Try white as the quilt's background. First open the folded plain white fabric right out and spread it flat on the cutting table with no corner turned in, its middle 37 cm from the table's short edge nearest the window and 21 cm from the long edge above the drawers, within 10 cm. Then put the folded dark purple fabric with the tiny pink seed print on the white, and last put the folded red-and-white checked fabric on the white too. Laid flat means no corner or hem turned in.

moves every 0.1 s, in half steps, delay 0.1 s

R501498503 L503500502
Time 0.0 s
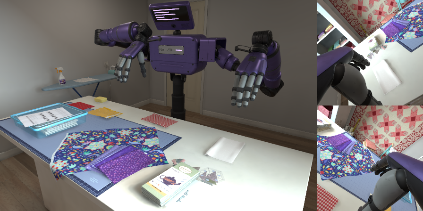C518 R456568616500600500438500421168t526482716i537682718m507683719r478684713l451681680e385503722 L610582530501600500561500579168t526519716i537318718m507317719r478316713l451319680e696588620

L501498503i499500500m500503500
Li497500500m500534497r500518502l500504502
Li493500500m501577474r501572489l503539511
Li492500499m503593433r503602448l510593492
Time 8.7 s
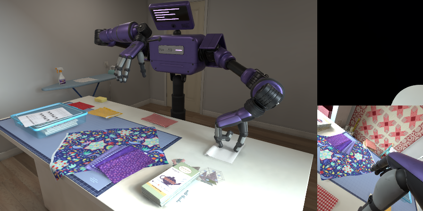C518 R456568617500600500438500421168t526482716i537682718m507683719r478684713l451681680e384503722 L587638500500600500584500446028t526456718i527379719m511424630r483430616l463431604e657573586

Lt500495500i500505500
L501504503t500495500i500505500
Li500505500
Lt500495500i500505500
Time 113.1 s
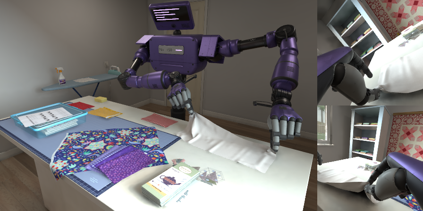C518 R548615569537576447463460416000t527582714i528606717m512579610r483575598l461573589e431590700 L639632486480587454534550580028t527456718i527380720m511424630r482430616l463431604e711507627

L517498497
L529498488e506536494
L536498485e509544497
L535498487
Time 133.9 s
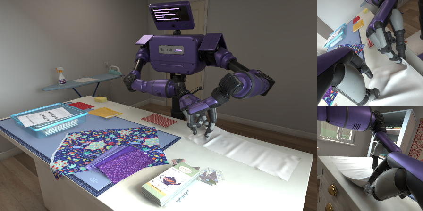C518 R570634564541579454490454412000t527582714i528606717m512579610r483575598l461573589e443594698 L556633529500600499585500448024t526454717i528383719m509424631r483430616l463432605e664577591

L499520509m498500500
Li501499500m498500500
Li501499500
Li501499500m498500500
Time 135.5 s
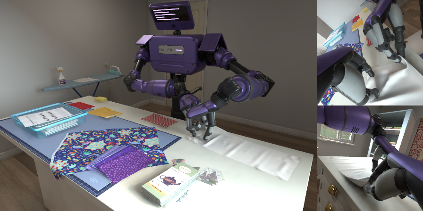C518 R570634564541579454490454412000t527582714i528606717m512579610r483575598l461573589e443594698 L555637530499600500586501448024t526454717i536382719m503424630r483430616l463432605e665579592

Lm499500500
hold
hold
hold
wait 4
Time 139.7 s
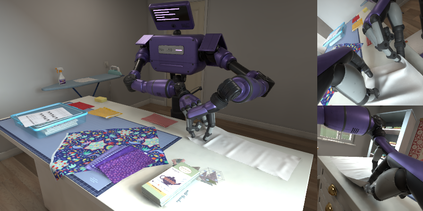C518 R570634564541579454490454412000t527582714i528606717m512579610r483575598l461573589e443594698 L555638530499600500586501448022t526451717i529381719m509424629r483430615l463432604e665579592

L497500493498494499500t502478494i502522494m501500494r500500495l501499495
L490502486498490499500t499516504i497489503m500500504r500500504l500500503
R501498503 L501498503500500500500m500500504r500500504l500500503
Li496484504m501500504
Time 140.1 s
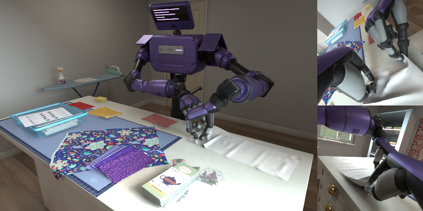C518 R570634564541579454490454412000t527582714i528606717m512579610r483575598l461573589e443594698 L553639528500600500588500452006t527441715i529392717m510424626r483430613l463431602e664579591

Lt500508501i498494501m501499503r500500501l500501502
Lt500503500
Lt500501500
Li499500500
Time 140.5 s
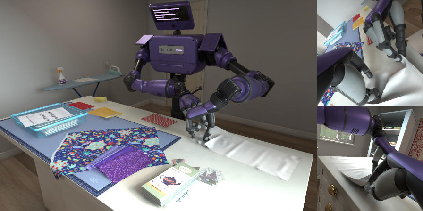C518 R569634564541579454490454412000t527582714i528606717m512579610r483575598l461573589e443594698 L554638529500600499586500450025t526454718i527382719m511424630r483430615l462432604e665579592

Lt500499500
Li499501500
hold
L502502504
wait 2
L496502499
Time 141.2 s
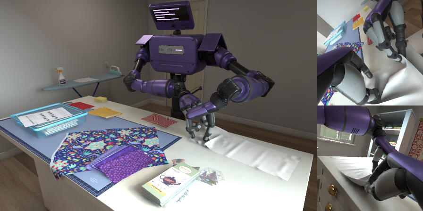C518 R570634564541579454490454412000t527582714i528606717m512579610r483575598l461573589e443594698 L554638529500600499586500450025t526454718i526382719m511424630r483430615l462432604e665579592

L486504496
L478504493500498500500
L477504492
L477504492
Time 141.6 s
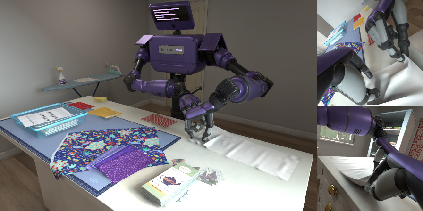C518 R569634564541579454490454412000t527582714i528606717m512579610r483575598l461573589e443594698 L552638528500600500587500450024t527454718i526383719m511424630r483430615l462432604e662580590

L477504492501498503500
L477502492
L477502492
L483502496
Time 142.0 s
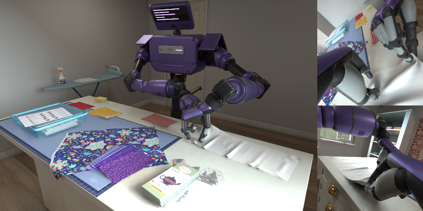C518 R569634564541579454490454412000t527582714i528606717m512579610r483575598l461573589e443594698 L547638526500600501587501451025t527454718i526383719m511424630r483430615l462432604e656581588

L491502499499500502500
Lt498499500
L501502503
hold
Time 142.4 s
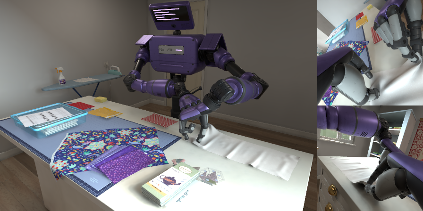C518 R569634564541579454490454412000t527582714i528606717m512579610r483575598l461573589e443594698 L544638525500600501587500451025t527454718i526382719m511424630r483430615l462432604e654581588

Lt497500500
R498500506t502513494i502484495m500500502r499499501l501499501
R495502511t500492500i500496499m500498508r499500506l502497506
R495502511t500471503i499508502m499498516r500496513l502496511
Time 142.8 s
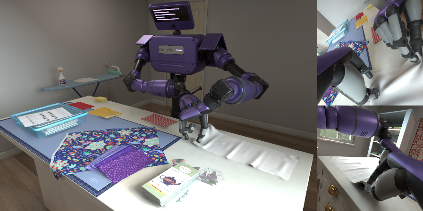C518 R569634565541579454490454412000t527582714i528606717m512579610r483575598l461573589e443594698 L544638525500600500587500451024t527454718i526382719m511424630r483430615l462432604e654581588

Rt499468504i498512503m499499510r500496514l501497512
R501500503t499472503i498512502m500500505
Rt499488501m500500504r500500504
Rm500500504r500500502l501500502
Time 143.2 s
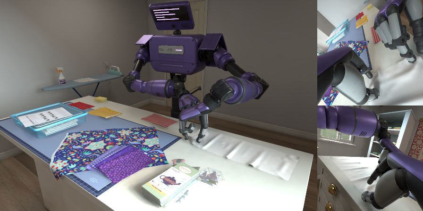C518 R569634566541579454490454412020t526550717i527616719m511576623r482570613l462568602e442595699 L544638525500600500587500451024t526453718i526382719m511424630r483430615l462432604e654581588

Rm499500504r500500502
Rt500498500m500500504
R500502500m500500503
Ri501499500m499501502
hold
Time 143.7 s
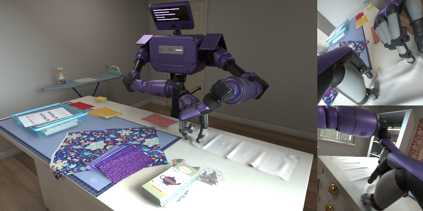C518 R568634566541579454490454412024t527547717i526619719m511576629r482571616l463568604e442595699 L544638525500600500587500451024t526454718i526382719m511424630r483430615l462432604e654581588

Rt499498501
Lt499501500
R499500504
R495490518
R489478531t498497500
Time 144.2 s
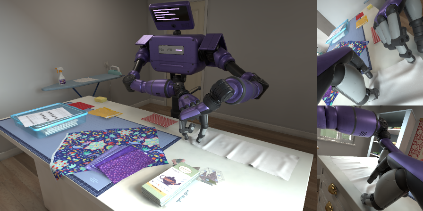C518 R568634566541579455490454412024t527547718i528619719m510576630r482571616l463568604e441595699 L544638525500600500587500451024t526454718i526382719m511424630r483430615l462432604e654581588

R485468538t499499500e463486505 Lt499501500
R482460538504500501500t500501500i500499500m499500500
R470444542512502503500
R459426548517502506500e443430484
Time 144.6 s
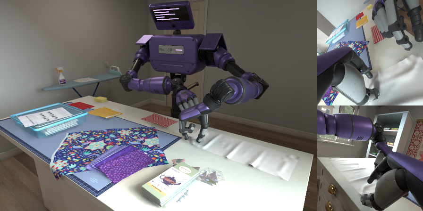C518 R564627574541579455488455411026t526545718i528619719m510576630r482571616l463568604e435594701 L544638525500600501587501451024t526454717i526382719m511424630r483430615l462432604e654581588

R453418550519500508500i500499500e440414482
R458426546519500508500m499500501e449420486
R477454528i500499500e469446492
R498484511508498503500i500499500m498500500
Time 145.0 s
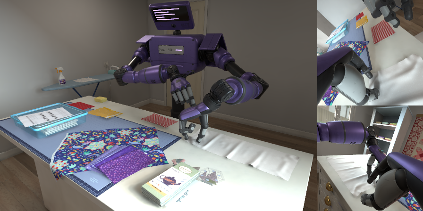C518 R553612584537585462487464408025t526546718i528618719m509576630r482571616l463568604e424581699 L544638525500600501587501451025t526454717i526382719m511424630r483430615l462432604e654581588

R503502502505498503500i501499500m498500500
Ri501500500 Lt500501500
Ri501500500m498500500 L499502502500498500500t500501500
Ri502500500 L496502499500488500500
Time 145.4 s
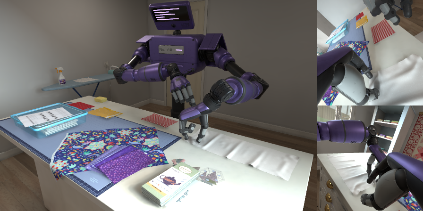C518 R553612585536586465489466407024t526546718i530617720m508576630r482571616l463568604e423578698 L544638525500600500587501451025t526454717i526383719m511424630r483430615l462432604e654581588

Rm498500500 L495502497499480502500
L493500496499478502500t500499500
R503498502i500501500 L495500497497478501500i500499500
Ri500501500m499500500 L497502498
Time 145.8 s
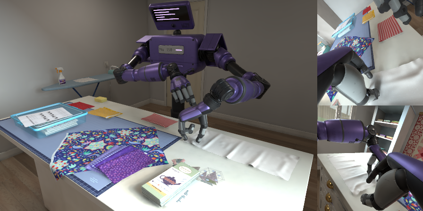C518 R553611585536586465489466406024t526546718i533617720m506576630r482571616l463568604e423578698 L542638524500600501593500464025t526454717i526383719m511424630r483430615l462432604e657581589

Ri500501500m498500500 L500500500499496502500
hold
Ri501500500
R494496506 L501492503i499499501
